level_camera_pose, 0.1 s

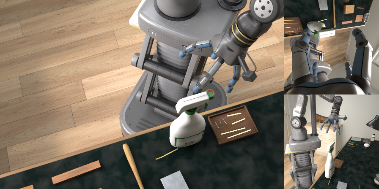R 117 802 483, -48 87 -13, -78 -36 51, 126, tips 0 -69 124, 70 0 123, 0 70 123, -70 0 123. Camera 1155, -4 88 47, 100 5 0
R529701371452587487422464551126t500500500i500500500m500500500r500500500

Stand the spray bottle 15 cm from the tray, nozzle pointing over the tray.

R529700371452587487422464551126t500496499i502500500m500502500r498500500
